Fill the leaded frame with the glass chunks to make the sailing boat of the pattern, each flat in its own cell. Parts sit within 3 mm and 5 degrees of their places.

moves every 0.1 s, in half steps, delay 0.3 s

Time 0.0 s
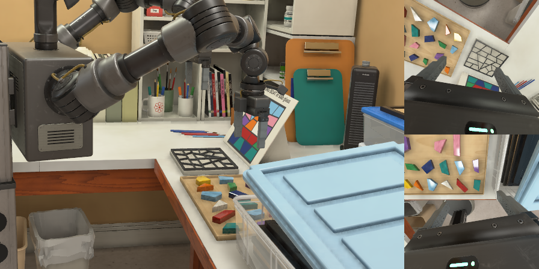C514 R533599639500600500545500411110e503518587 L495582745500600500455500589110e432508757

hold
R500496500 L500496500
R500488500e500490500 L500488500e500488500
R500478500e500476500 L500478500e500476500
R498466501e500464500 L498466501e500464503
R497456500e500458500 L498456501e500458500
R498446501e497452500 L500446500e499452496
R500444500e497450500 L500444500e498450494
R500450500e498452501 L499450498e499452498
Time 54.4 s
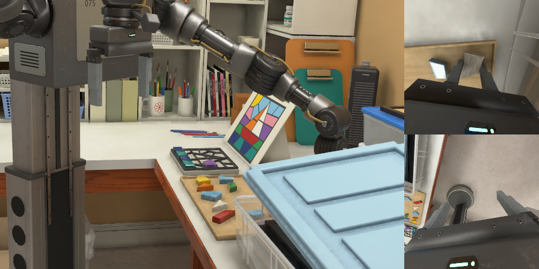C514 R464548511500600500442500419110e403467514 L591658649500600500495500400040e545557673

L498456501
L496438508500498500500
L485442527500490500500
L466464551500480503500
L445484583500466503500
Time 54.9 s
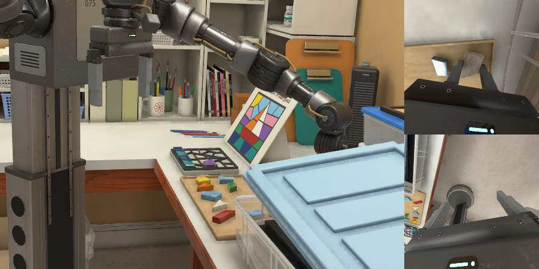C514 R464548511500600500442500419110e403467514 L591654649500600500495500400040e548554680

L429494605498456501500
L420498619500450500500
L416500623500448503500
L416500623500448503500
L416502623500448503500
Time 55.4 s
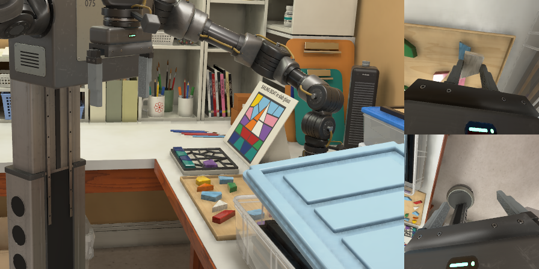C514 R464548511500600500442500419110e403467514 L582645663501600500516500401040e551551709

L416502623501448502500e453466622
L417502625500448500500e450454615
L415500626498448501500
L416500623498450501500
L416500623500448503500
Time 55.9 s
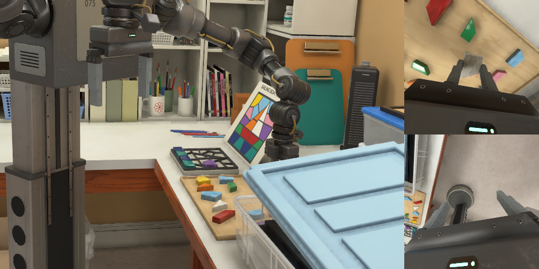C514 R464548511500600500442500419110e403467514 L562645694501600500557500418040e541548744

L417500622501448502500
L419498621500450500500
L420498619500450500500
L420498622498450501500
L418500623498450501500
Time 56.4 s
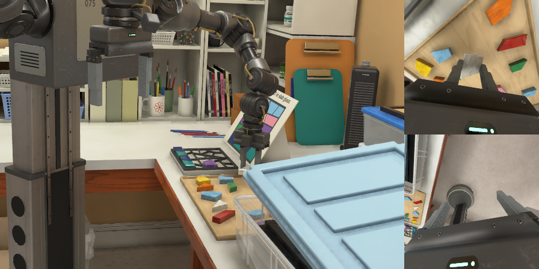C514 R464548511500600500442500419110e403467514 L541645725500600500587500451040e527533767

L418500623500450500500
L419500621500448500500
L425502613500452500500
L435506598500458500500
L454510571500472500500
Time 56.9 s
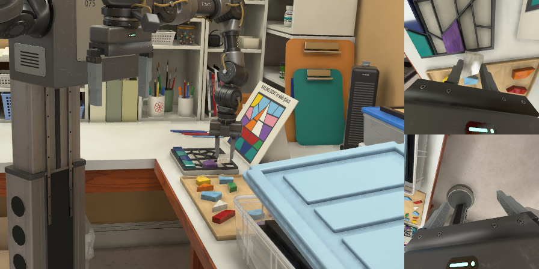C514 R464548511500600500442500419110e403467514 L520645755500600500600500493040e518516776

L474512538500484500500
L489510516
L496506505502498499500
hold
L500500497
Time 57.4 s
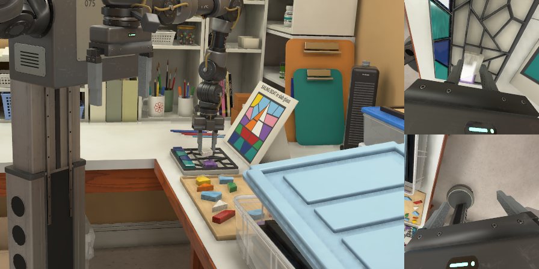C514 R464548511500600500442500419110e403467514 L507647776500600499597500523040e517515777

hold
hold
hold
L500512500
L499524498498500501500
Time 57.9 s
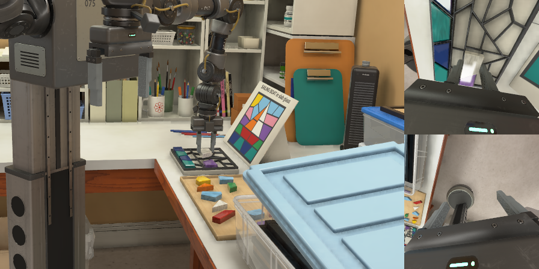C514 R464548511500600500442500419110e403467514 L506648777500600500597500524040e517516777

L499528498
L500522500
L500516500
L500510500
L500504500
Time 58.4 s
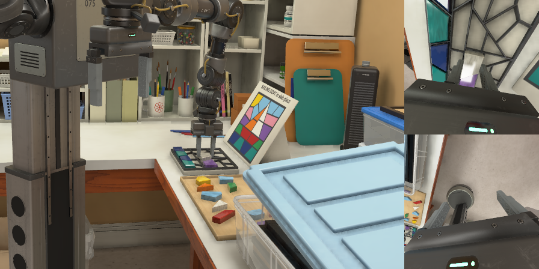C514 R464548511500600500442500419110e403467514 L506652777500600499597501524040e517520777

L500502500500500500510
L499502498500500500507
hold
L500500500
hold
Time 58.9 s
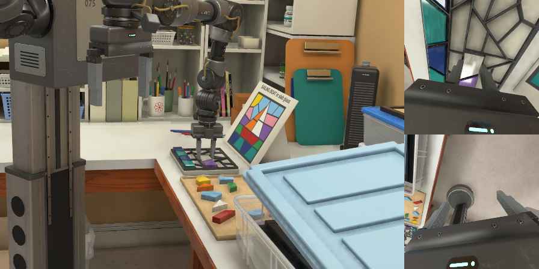C514 R464548511500600500442500419110e403467514 L506655777500600499597501524040e517523777

hold
hold
L500488500
L500478497
L500466493500506500500
L501464482500516500500
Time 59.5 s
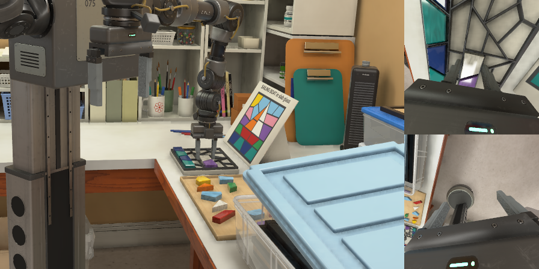C514 R464548511500600500442500419110e403467514 L506655777500600499597501524047e517523777

L511472461500538500500
L521488439500558500500
L543498424500574500500
L563502421500582500500
L588502424500586500500
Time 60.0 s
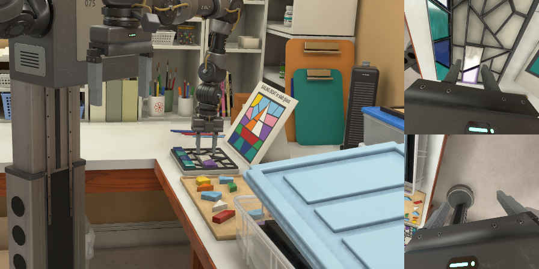C514 R464548511500600500442500419110e403467514 L507648773500600500599500512047e517516777

L609500429500586500500
L637500435500586500500
L654502442500584500500
L666506450500580500500
L658508459500570500500e542572453
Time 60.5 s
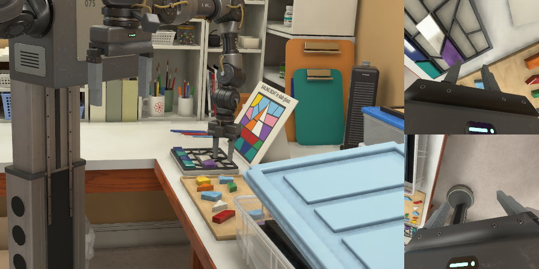C514 R464548511500600500442500419110e403467514 L524648755500600500584500445047e519518775

L619512471500550500500e537560453
L573514484502530499500e528538464
L528514496
hold
L498502501
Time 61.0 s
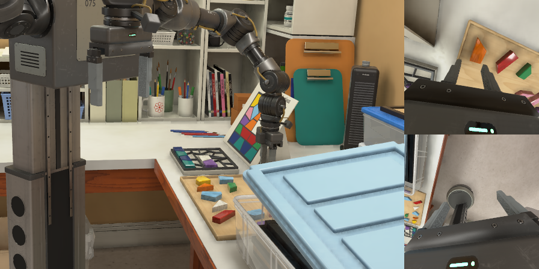C514 R465548511500600500442500419110e403467514 L563649742499600499533500406047e528535765

L498502501
hold
hold
hold
hold
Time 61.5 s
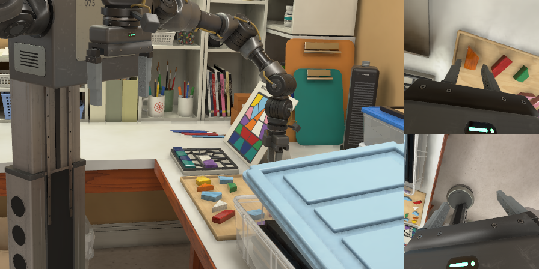C514 R464548511500600500442500419110e403467514 L565651742500600500531500405047e529537764

L498514501
L498528501
L500532500
L500526500500502500500
L500516500
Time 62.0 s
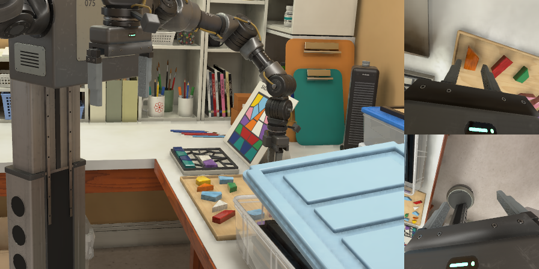C514 R464548511500600500442500419110e403467514 L565652742500600500531500405047e529537764

L500508500500500500460
L500502500500500500460
L499500498500500500460
L500500500500500500468
L500498500
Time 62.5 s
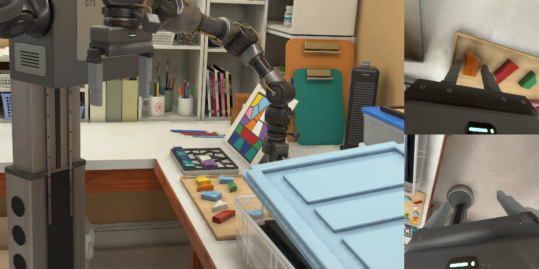C514 R464548511500600500442500419110e403467514 L565658742500600500530500405046e530541762

L500490500
L500478500
L497454500
L487438503500496500500
L449444509500486500500
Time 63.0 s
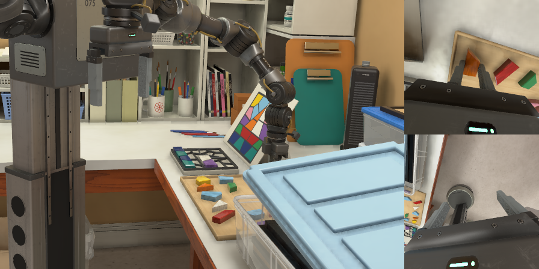C514 R464548511500600500442500419110e403467514 L565657742499600500530500405031e530541762

L405464518500472500500
L355484531500456500500
L326494543500444500500
L321498552498436501500
L333498558498432501500
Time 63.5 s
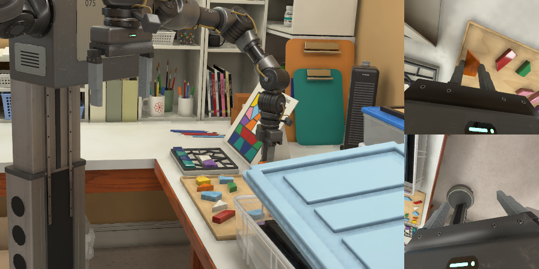C514 R464548511500600500442500419110e403467514 L556646744500600500539500408031e525529769

L359498563498434501500
L380500570500434500500
L407500576500434500500
L429500582500434500500
L453498589500434500500
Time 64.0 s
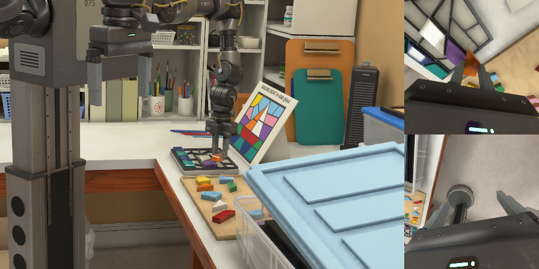C514 R464548511500600500442500419110e403467514 L516645757500600500581500441031e518515776

L474500591500436500500
L497504591500438500500
L510508585500446500500
L515512562500462500500
L511512534502478499500
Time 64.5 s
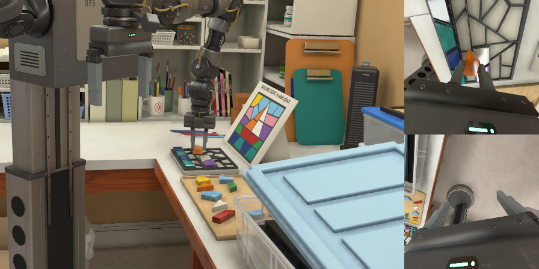C514 R464548511500600500442500419110e403467514 L499645780500600500600500500031e516515777

L505510514
L501506504
L498502501500500500500
hold
hold
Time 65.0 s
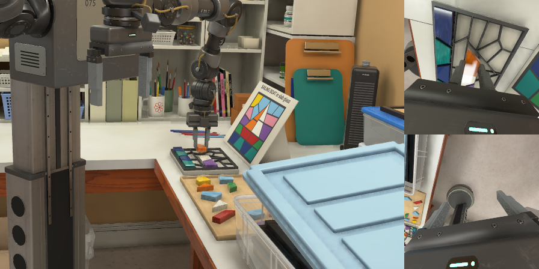C514 R464548511500600500442500419110e403467514 L502648791500600500597500524031e516518778

hold
L502512499
L502522499498500501500
L500528497
L500524500
L500516500
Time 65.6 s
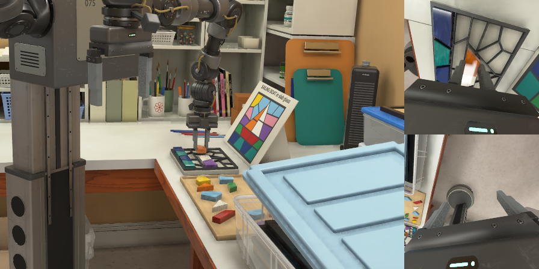C514 R464548511500600500442500419110e403467514 L502650791500600500597500524031e516520778

L500510500
hold
L500502500500500500510
L500500500500500500507
hold
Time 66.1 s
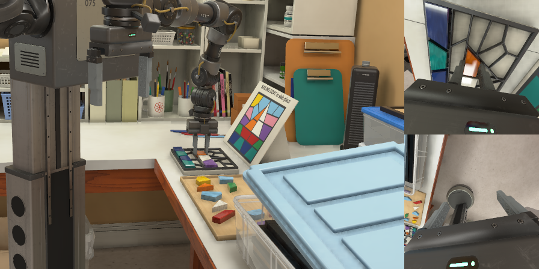C514 R464548511500600500442500419110e403467514 L502654791499600499597501524031e516525777

hold
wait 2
L500490500
L500478497
L503466490500502500500
L506464475500506500500
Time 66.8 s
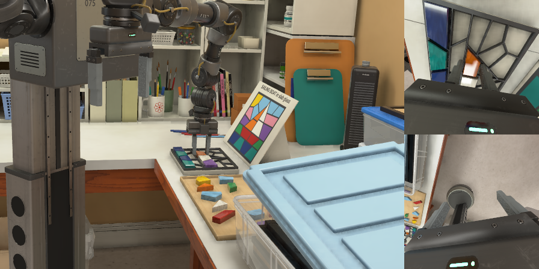C514 R464548511500600500442500419110e403467514 L502655791499600499597501524038e516525777

L518472441500516500500
L528488405500526500500
L537498378500532500500
L541500367500536500500
L545500362500538500500
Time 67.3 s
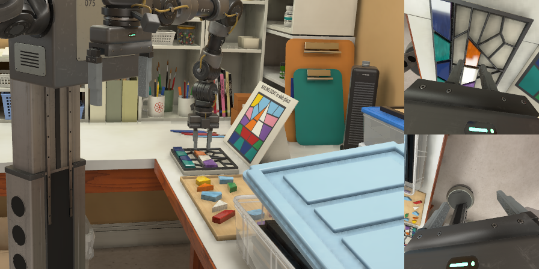C514 R464548511500600500442500419110e403467514 L503648786500600499598501519038e516517777

L544500360500538500500
L542500361500538500500
L541500360500538500500
L544500360500538500500
L544500360500538500500e544580449
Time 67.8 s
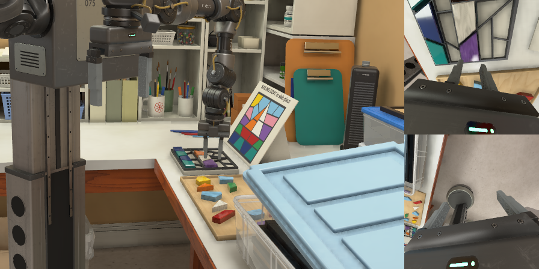C514 R464548511500600500442500419110e403467514 L513647753500600500599500489038e519518776

L542502361500538500500e553582434
L545500359500538500500
L544500360501538502500
L542500361503538500500
L541500363502538499500
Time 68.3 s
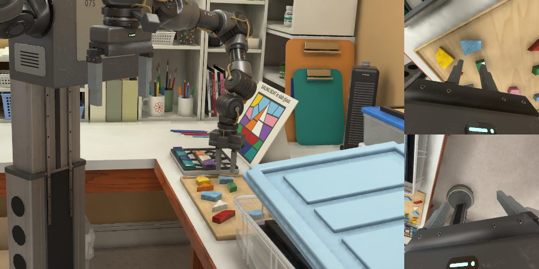C514 R464548511500600500442500419110e403467514 L525647715500600499589500454038e530540762

L543500359500538500500
L542500361500538500500
L541500360500538500500e545522362
L542500361502538499500e543504359
L543500363502538499500e536490356
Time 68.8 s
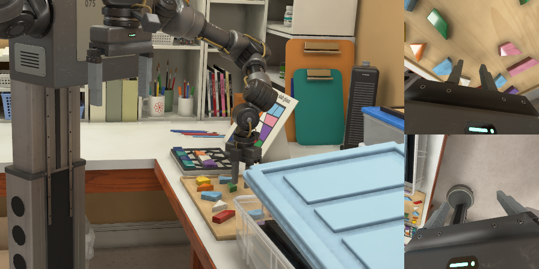C514 R464548511500600500442500419110e403467514 L535647684500600500571500430038e540553739

L539504371500536500500e523486366
L535508385499532498500e511490383
L523512419499522498500
L511514456499512498500
L506512485
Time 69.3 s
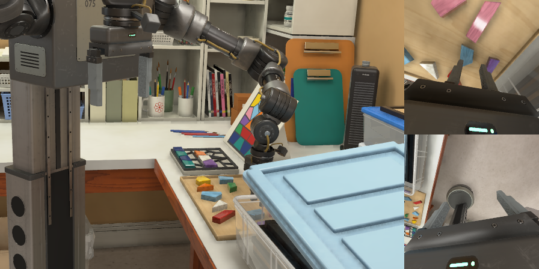C514 R464548511500600500442500419110e403467514 L545648649499600500545501410038e550555704

L503508498
hold
hold
hold
L500516500
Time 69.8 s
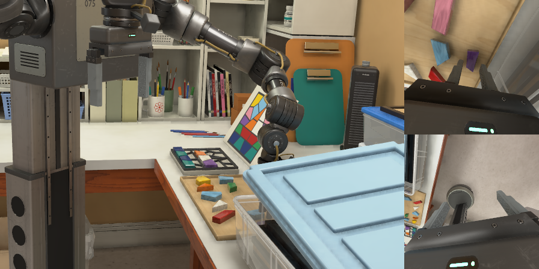C514 R464548511500600500442500419110e403467514 L549651638500600500535500406038e549556692

L498530501
L498534501
L500526500
L500516500
L498508501500500500462
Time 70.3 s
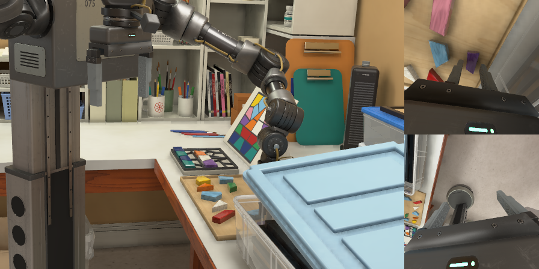C514 R464548511500600500442500419110e403467514 L549654638500600500535500406038e548557692

hold
L500500500
hold
L500498500
L500490500
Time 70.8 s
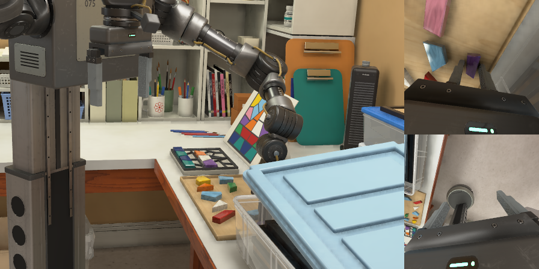C514 R464548511500600500442500419110e403467514 L549658638500600500535500406027e547559691

L500478500
L500456503
L498438507500498500500
L491444527500494500500
L483464556501488502500
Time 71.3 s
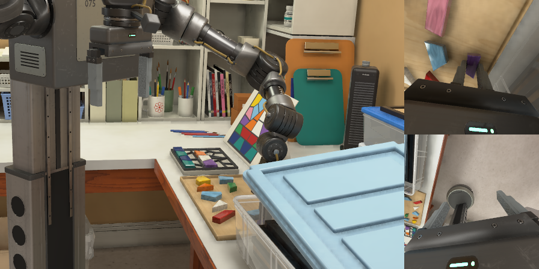C514 R464548511500600500442500419110e403467514 L549656638500600500535500406025e548558692

L472484592501480502500
L465494618500474500500
L459500633500470500500
L458500636500470500500
L457500634501470502500e472476625
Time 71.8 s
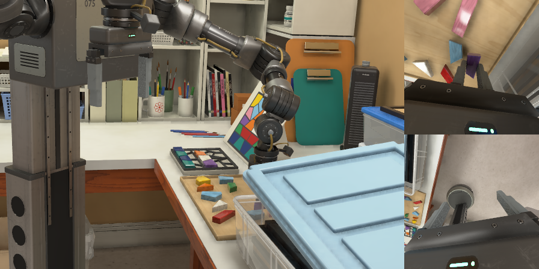C514 R464548511500600500442500419110e403467514 L545645651500600500544500410025e550553710

L457500634501470502500e466468622
L457500634501468502500
L457500634498468501500
L457500634498470501500
L457500637500470500500
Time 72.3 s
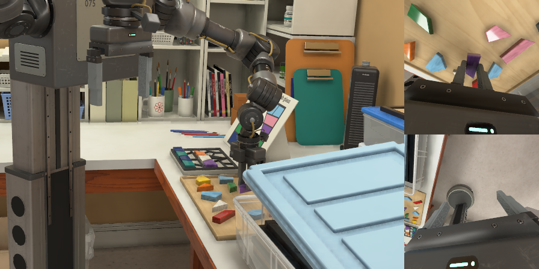C514 R464548511500600500442500419110e403467514 L535645681500600500564500423025e544549735

L458498636500470500500
L457498634500470500500
L459498633500470500500
L459500633500470500500
L458500636500470500500
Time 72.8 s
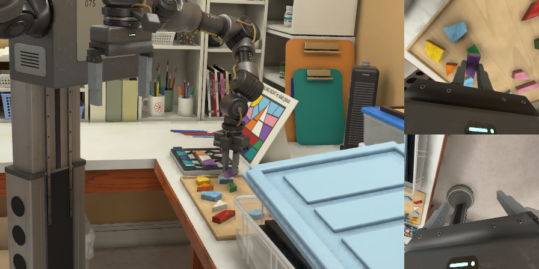C514 R464548511500600500442500419110e403467514 L525645715500600500582500443025e530536764

L458498636500470500500
L460498635499470498500
L460498635499468498500
L459498633500470500500
L458498636500470500500e485492509
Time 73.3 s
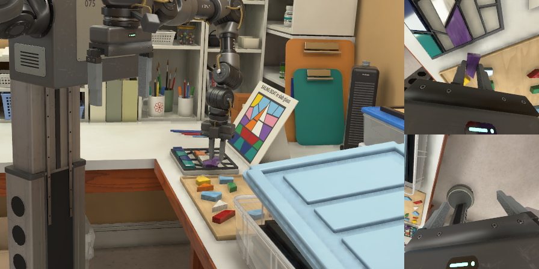C514 R464548511500600500442500419110e403467514 L513645752500600500595500469025e517516777

L459500633500470500500
L460502632500470500500
L460504625500472500500
L464506611502474499500
L476510577502482499500
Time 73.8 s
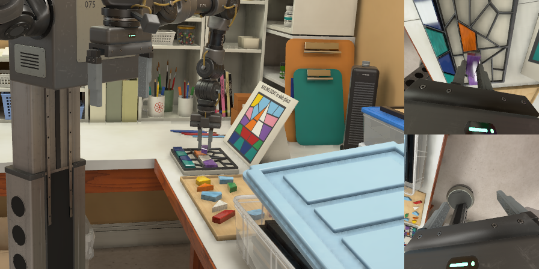C514 R464548511500600500442500419110e403468514 L504645782500600500600500493025e514513779

L487512543502490499500
L495512516
hold
L500502500
hold
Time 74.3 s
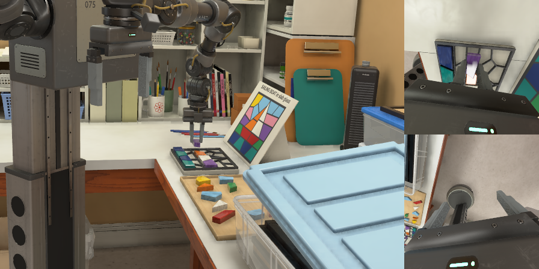C514 R464548511500600500442500419110e403467514 L497647806500600500599500511025e515524778

hold
L499512498498498501500
L499524498
L499528498497498500500
L500522500
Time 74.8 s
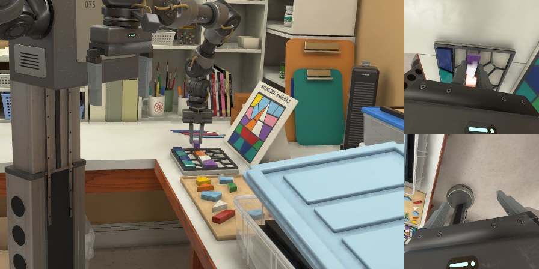C514 R464548511500600500442500419110e403467514 L497648806500600500599500512025e515526778

L500516500e494516502
L502510499
L498504501
L500502500500500500510
L500502500500500500508
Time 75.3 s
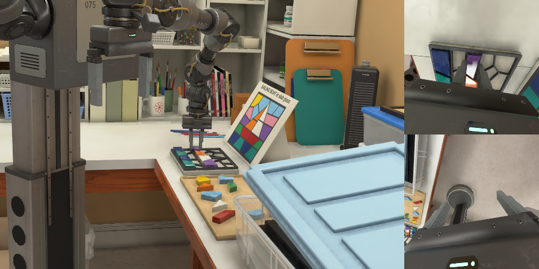C514 R464548511500600500442500419110e403468514 L497654806500600499599500513025e514532777

L500500500
hold
hold
hold
L500490500
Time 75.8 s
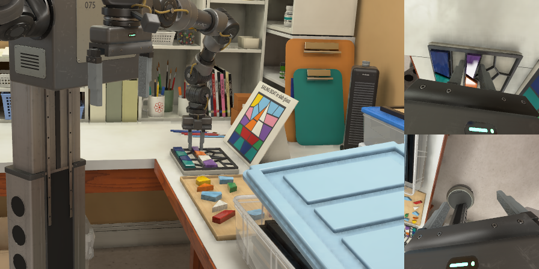C514 R464548511500600500442500419110e403468514 L497655806500600499599500513033e514533777

L500478497
L503466490
L507462477500500500508
L520474444
L532490410
L541498383
L545498372
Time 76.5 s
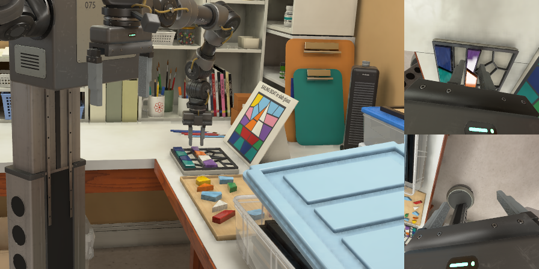C514 R464548511500600500442500419110e403468514 L497649804500600499599500513033e515525778

L545500369501500502500
L546500366
L546500366
L545500369
L545500369
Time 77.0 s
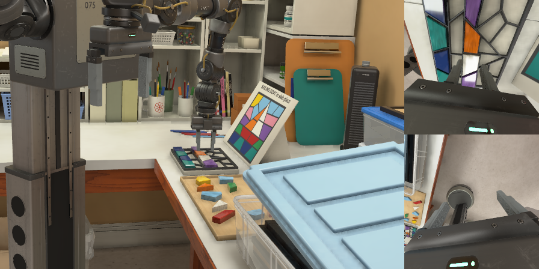C514 R464548511500600500442500419110e403468514 L507647777500600499599500513041e516515778

L546500366
L546500366
L544502370
L543506376
L538510392
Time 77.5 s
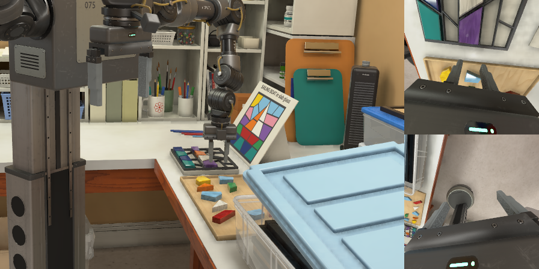C514 R464548511500600500442500419110e403468514 L518647743500600499599500513041e519522775

L525514425
L514516459
L505514484
L499508496
hold
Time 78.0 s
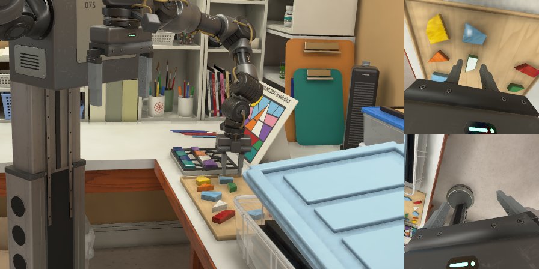C514 R464548511500600500442500419110e403468514 L528649715500600499599500513041e528539764

hold
hold
L500514500
L500528503
L498532501
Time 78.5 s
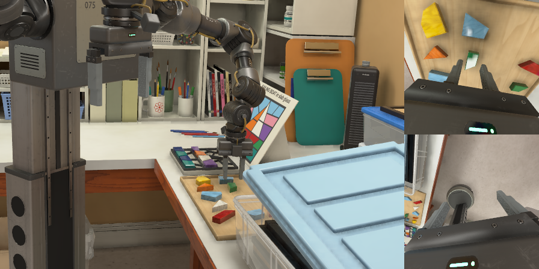C514 R464548511500600500442500419110e403468514 L529651713500600499599500513041e529542762

L500524500
L500514500
L500506500502500499460
hold
hold
